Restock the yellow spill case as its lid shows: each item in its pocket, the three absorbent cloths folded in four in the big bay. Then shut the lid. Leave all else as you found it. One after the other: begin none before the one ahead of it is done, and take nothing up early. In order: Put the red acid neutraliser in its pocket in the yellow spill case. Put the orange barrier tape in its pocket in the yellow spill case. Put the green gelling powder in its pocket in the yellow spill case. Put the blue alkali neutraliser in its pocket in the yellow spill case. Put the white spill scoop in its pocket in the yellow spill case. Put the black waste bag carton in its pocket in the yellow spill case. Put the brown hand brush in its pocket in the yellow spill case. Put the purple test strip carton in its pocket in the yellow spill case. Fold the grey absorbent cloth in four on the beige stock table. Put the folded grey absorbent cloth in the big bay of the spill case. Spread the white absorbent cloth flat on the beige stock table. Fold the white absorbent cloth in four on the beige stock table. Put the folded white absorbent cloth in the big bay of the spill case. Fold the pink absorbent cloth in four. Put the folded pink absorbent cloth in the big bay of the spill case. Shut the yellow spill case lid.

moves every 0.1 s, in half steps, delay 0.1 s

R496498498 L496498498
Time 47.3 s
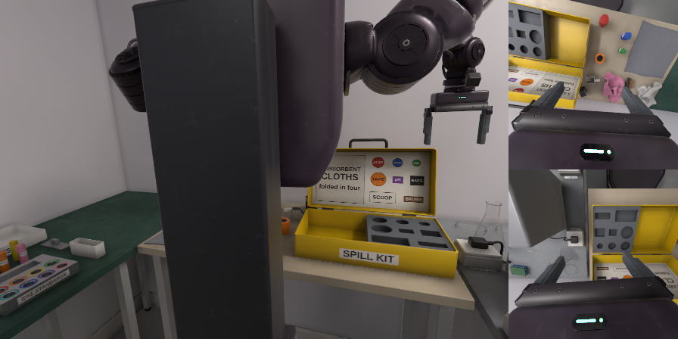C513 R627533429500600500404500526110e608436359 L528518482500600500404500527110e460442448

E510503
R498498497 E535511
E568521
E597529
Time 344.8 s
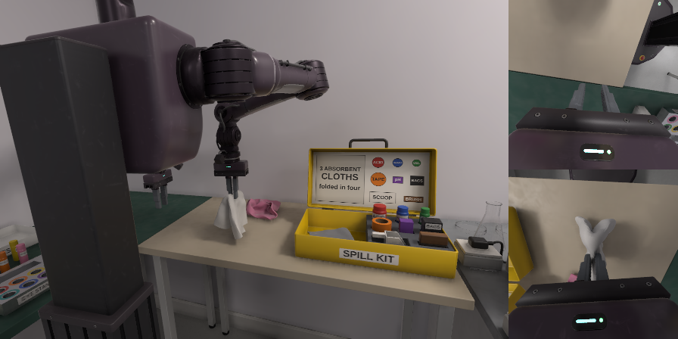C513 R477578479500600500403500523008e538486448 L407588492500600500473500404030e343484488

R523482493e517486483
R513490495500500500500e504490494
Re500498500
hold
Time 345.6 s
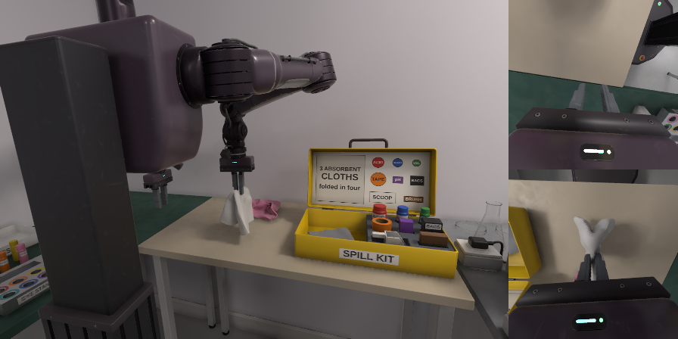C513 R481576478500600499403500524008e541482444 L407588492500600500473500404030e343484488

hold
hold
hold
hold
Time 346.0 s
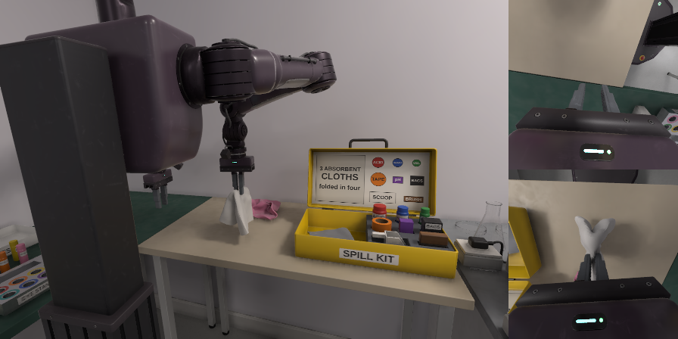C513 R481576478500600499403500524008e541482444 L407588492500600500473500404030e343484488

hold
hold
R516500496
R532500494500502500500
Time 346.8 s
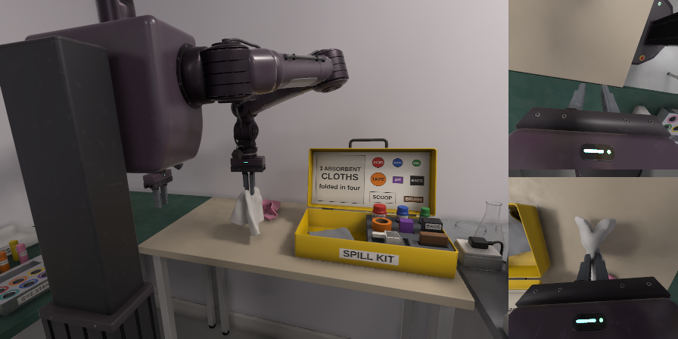C513 R492576476500600500404500527008e547482437 L407588492500600500473500404030e343484488

R556500489502504499500
R555500487502506499500e522494459
R554502483
R553502481500504500500
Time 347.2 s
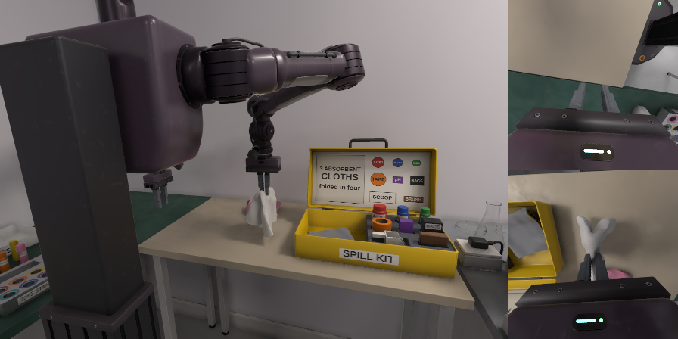C513 R505576474500600501405500530008e554482427 L407588491500600500473500404030e343484488

R554502479
R554500479499504498500
R554502479
R554504479500504500500
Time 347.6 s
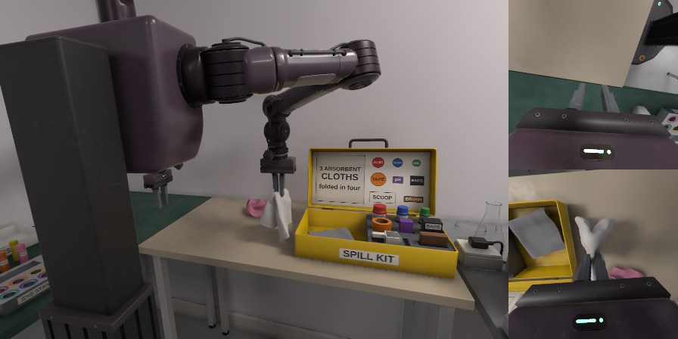C513 R517577470500600500405500532008e558482416 L408588491500600500473500404030e343484488

R551506477500504500500
R551510477500506500500
R550514480500506500500
R548516481500506500500
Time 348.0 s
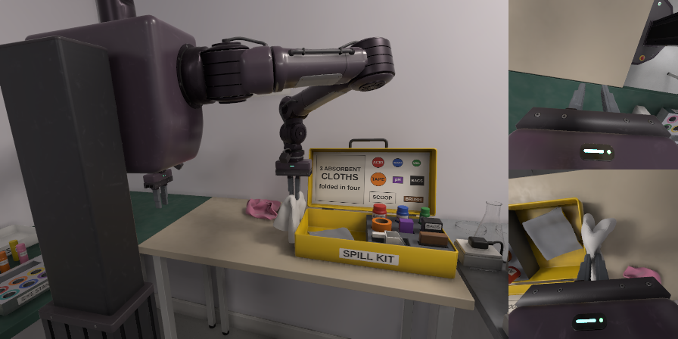C513 R529579466500600500407500536008e561484405 L408588491500600500473500404030e343484488

R548520481499506498500
R548522479500506500500
R548522479502506499500e503502475
R548522479e503502480
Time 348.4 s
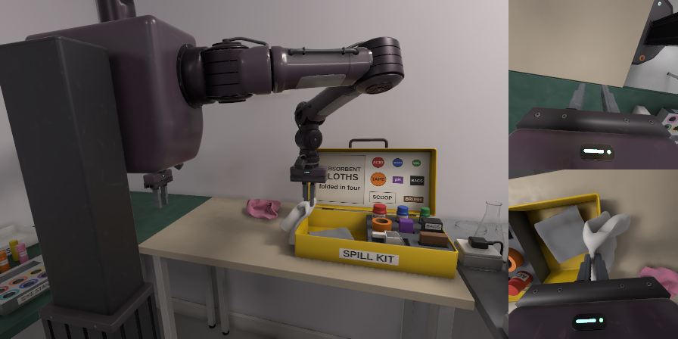C513 R541584462500600500408500539008e562486398 L408588492500600500473500404030e343484488

R546522481e502504484
R546522482e500506489
R546524482
R544530480
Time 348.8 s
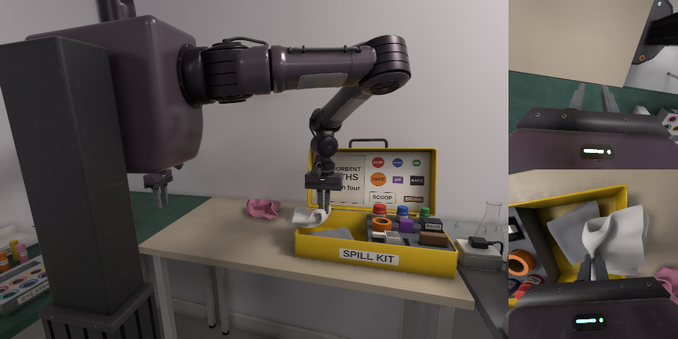C513 R551590458500600501408500540008e562486392 L408588491500600500473500404030e343484488

R540532482
R538532483
R535530486
R532528487
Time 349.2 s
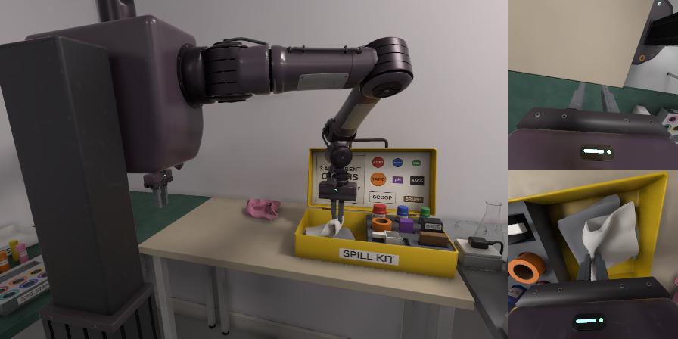C513 R561597454500600501408500540008e562488391 L408588491500600500473500404030e343484488

R524522490
R518516491
R509506494
hold
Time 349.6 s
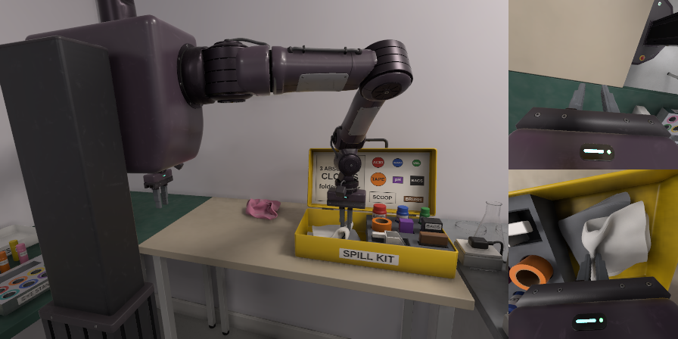C513 R567602452500600501408500540008e562489391 L408588491500600500473500404030e343484488

R497498497
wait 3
R497498499
R496498500
hold
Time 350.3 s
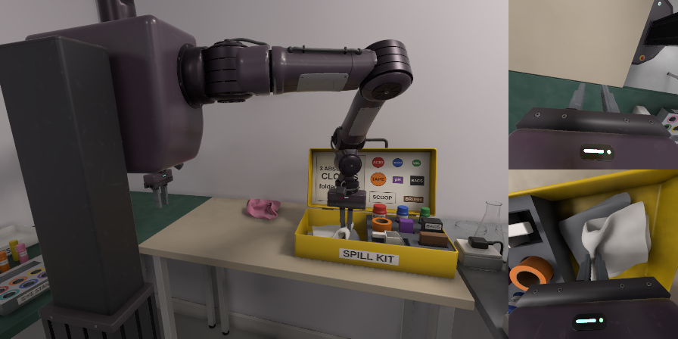C513 R566602452500600501408500540008e562489391 L408588491500600500473500404030e343484488

hold
hold
R499498498498500501528
R503498497
R505498496
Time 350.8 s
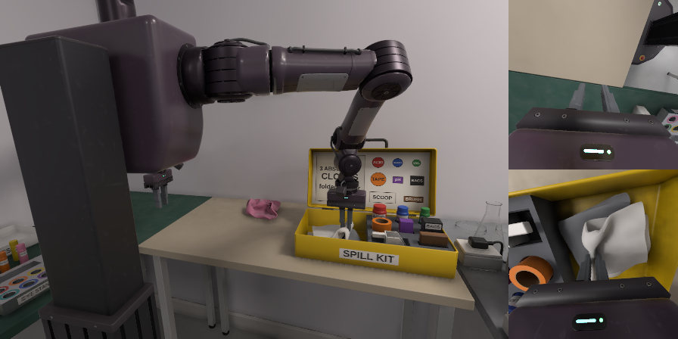C513 R566602452500600500408500540008e562489392 L408588491500600500473500404030e343484488

R504498494
R504498494
R504498494
R502498495
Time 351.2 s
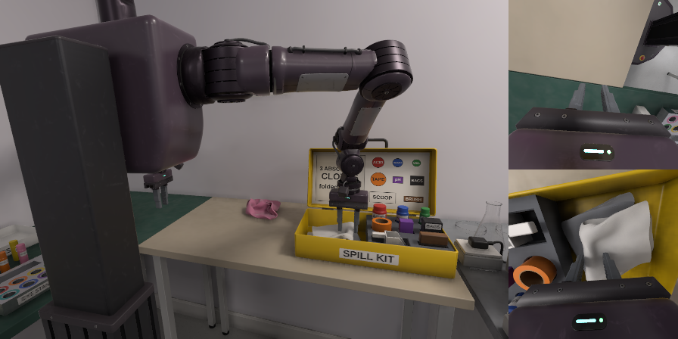C513 R568602451500600500408500540036e562489391 L408588491500600500473500404030e343484488

R501498497
hold
hold
hold
R506492493
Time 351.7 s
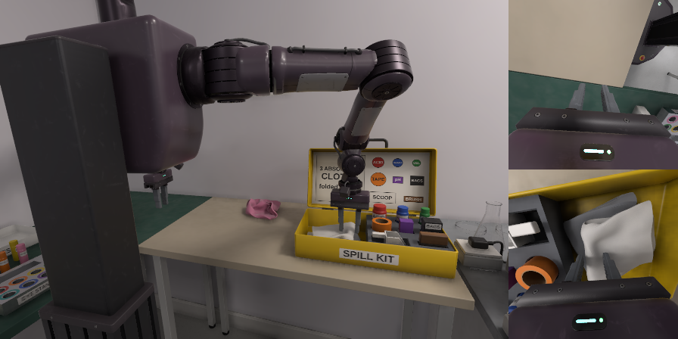C513 R568602451500600500408500540036e562489391 L408588491500600500473500404030e343484488

R513484490
R520476490
R522470489
R516464491
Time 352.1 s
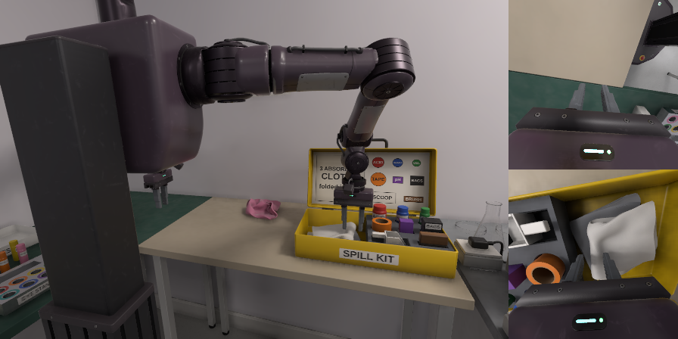C513 R572600450500600500408500540036e562489388 L408588491500600500473500404030e343484488

R509462494
R501460497
R494460500
R486462501
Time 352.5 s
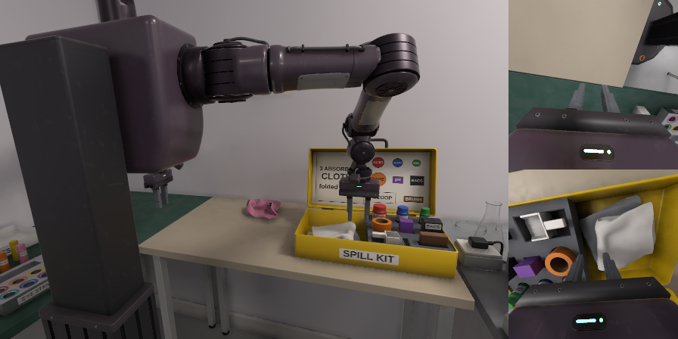C513 R574592449500600500408500540036e562488384 L408588491500600500473500404030e343484488

R480464504
R476466505
R473468507
R470470506
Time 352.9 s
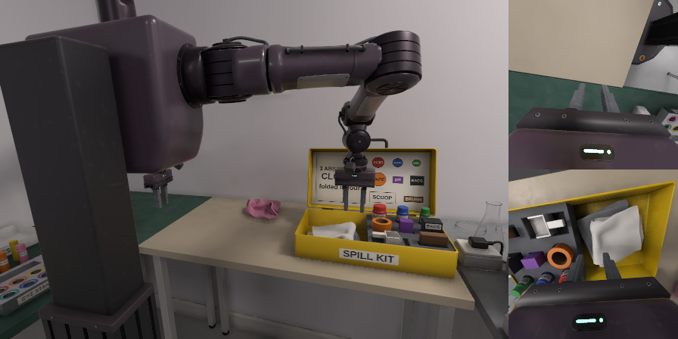C513 R571584450500600500408500540036e561487382 L408588491500600500473500404030e343484488

R470472506
R471472507
R470472506
R470472506
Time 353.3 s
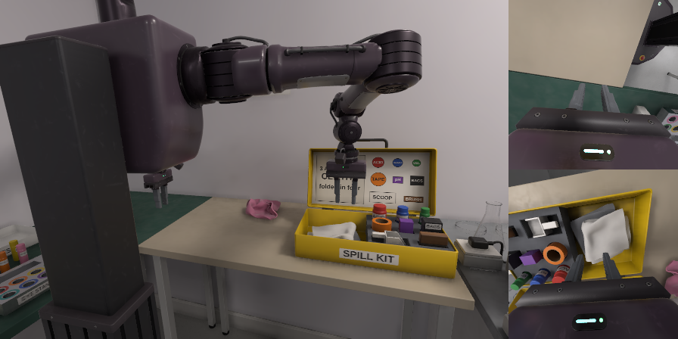C513 R565578451500600500408500540036e561486381 L408588491500600500473500404030e343484488

R474476504
R480482504
R486486503
R491490499
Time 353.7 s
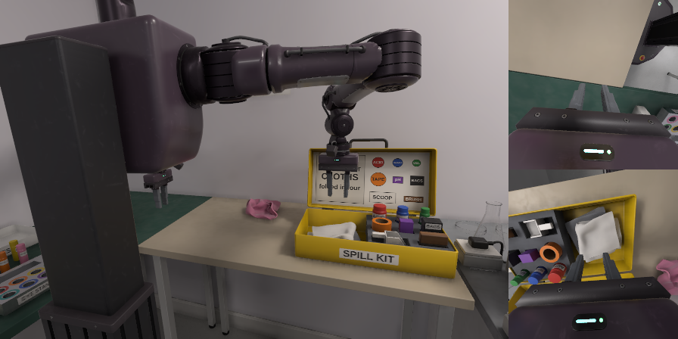C513 R559573453500600500408500540036e561486381 L408588491500600500473500404030e343484488

hold
hold
hold
B501497500
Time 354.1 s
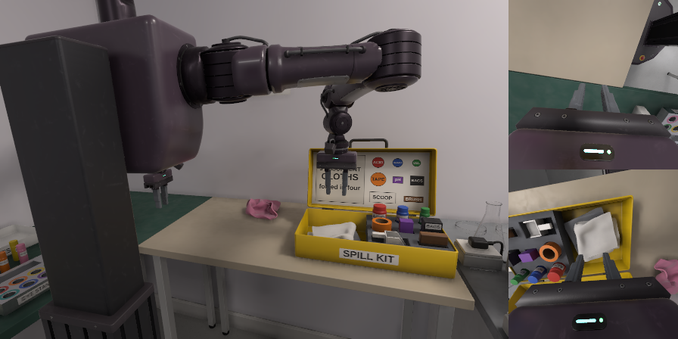C513 R558572453500600500408500540036e561486381 L408588491500600500473500404030e343484488

B505486500
R500500500 B511473500
B516462500
B518455500
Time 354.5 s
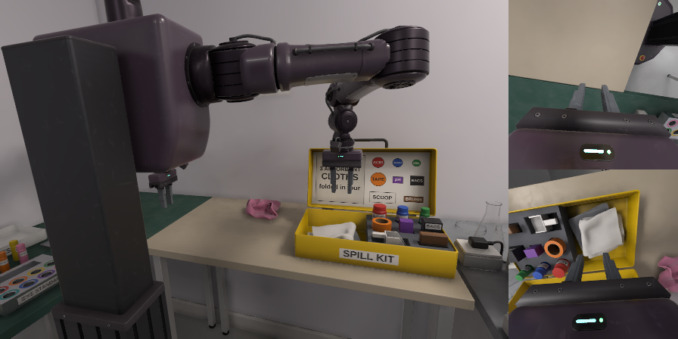C513 R565571454501600500408500540036e568486383 L415588492500600500473500404030e349484489

B519453500
B517458501
B513467501
B508480500
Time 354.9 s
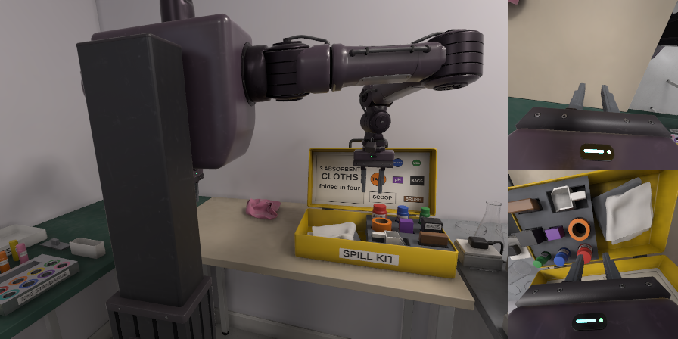C513 R589573457499600500408499540036e589486385 L439588495499600500473499404030e370484491

hold
hold
R493496498499500498500
hold
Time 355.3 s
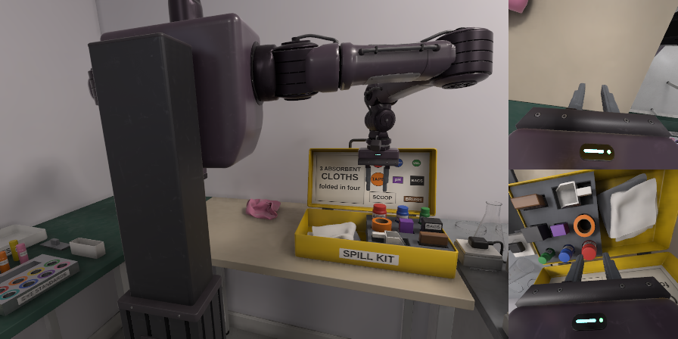C513 R590571457500600500408500540036e594486385 L440588495500600500473500404030e375484491

hold
hold
hold
hold
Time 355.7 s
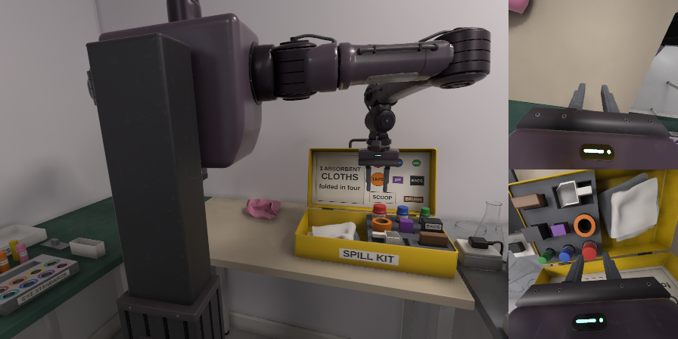C513 R592572457500600499408500540036e594486386 L441588495500600500473500404030e375484492

hold
hold
L517500504500490500510
L538502509500480500500
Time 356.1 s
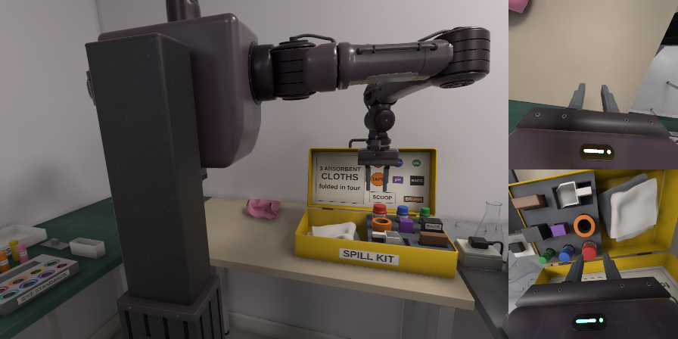C513 R591572457500600500408500540036e594486386 L441588495500600500474500403030e375484492

L554504511500474500500
L562504514500468500500
L565504517500466500500
L567504517502464499500
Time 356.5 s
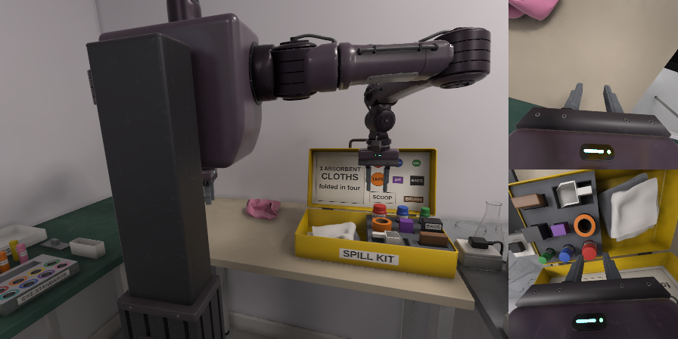C513 R591572457500600499408500540036e594486386 L454589499499600499496499400040e386486497

L567504517502464499500
L565504517499466498500
L567504517501466497500
L566506515502464499500
